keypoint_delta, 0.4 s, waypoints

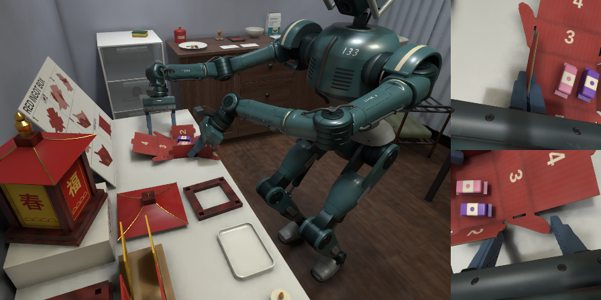R -215 512 886, 10 86 -50, -98 1 -19, 71. L -100 517 760, -64 75 -13, -19 1 98, 1. Base. Camera 534, 1 55 83, 100 -2 0

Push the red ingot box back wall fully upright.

R517490498492507498483494496 L499504501502500496500500505 B500500500
